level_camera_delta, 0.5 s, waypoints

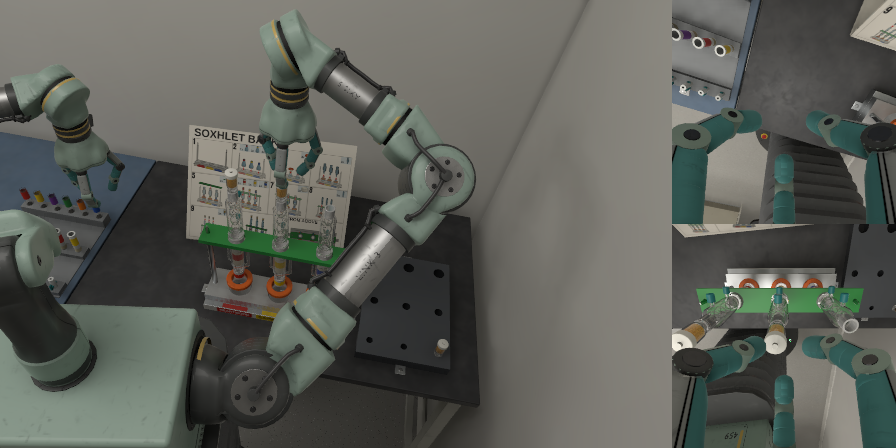R -30 570 635, 0 100 0, 78 0 -63, 37, tips 0 -26 147, 23 13 147, -23 14 147. L -427 739 714, 1 100 0, 76 0 66, 44, tips 0 30 147, 26 -15 147, -26 -15 147. Base. Camera 1008, 8 74 67, 99 -10 0

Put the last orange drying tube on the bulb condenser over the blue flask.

R612514465500500500501t500500500i500500500m500500499 L501500500500500500501t500500500i500500500m500500500 B500500500
